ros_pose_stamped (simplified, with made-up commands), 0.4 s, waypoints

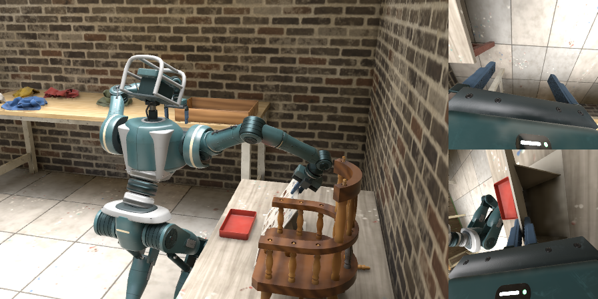R 122 -607 241, 21 53 -82, 19 -84 -50, 7. L 501 165 369, 0 0 -100, 0 100 0, 110. Base. Camera -1457 -996 965, 86 39 -32, 41 -91 0
right_pose: {position: {x: 0.1223, y: -0.6067, z: 0.2408}, orientation: {x: -0.951, y: -0.065, z: -0.131, w: 0.272}}
right_gripper: {position: 0.0075}
left_pose: {position: {x: 0.5006, y: 0.1652, z: 0.3694}, orientation: {x: 0.000, y: -1.000, z: 0.000, w: 0.000}}
left_gripper: {position: 0.1100}
base: {forward: 0.0000, left: 0.0000, turn_left: 0.000}

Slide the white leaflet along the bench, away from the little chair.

right_pose: {position: {x: 0.1248, y: -0.6065, z: 0.2425}, orientation: {x: -0.951, y: -0.065, z: -0.131, w: 0.272}}
right_gripper: {position: 0.0005}
left_pose: {position: {x: 0.5006, y: 0.1655, z: 0.3696}, orientation: {x: 0.000, y: -1.000, z: 0.000, w: 0.000}}
